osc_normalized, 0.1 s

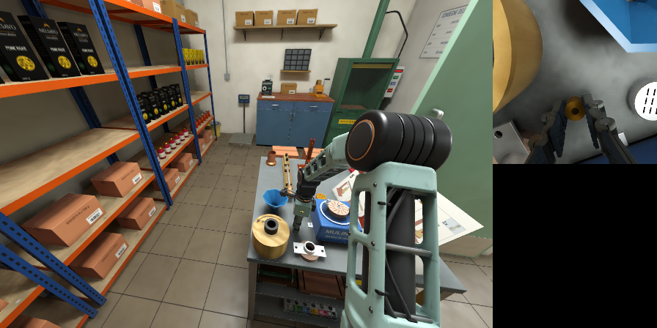R 509 36 825, -1 0 -100, 100 -6 -1, 23. Base. Head 12 33. Camera 7 154 1467, 82 18 -55, 22 -98 0

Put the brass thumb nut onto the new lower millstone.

[0.000, 0.000, 0.034, 0.000, 0.000, 0.021, 0.99, 0.000, 0.000, 0.000, 0.000, 0.000]
